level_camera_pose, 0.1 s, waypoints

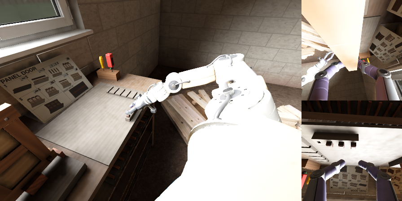R -116 491 510, -67 69 26, -35 1 -94, 30, tips 0 -24 146, 0 23 146. L -429 250 216, 19 70 69, -93 -10 36, 19, tips 0 17 145, 0 -19 146. Base. Head -54 40. Camera 599, 0 65 76, 100 0 0
R471623378433569526465501406030t500500500i500500500 L393562304519570569407490536019t500500500i500500500 B500500500 E500500

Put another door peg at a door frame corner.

R481625392439576523465501406030 L393562304519570569407489536004t500475487i500539477
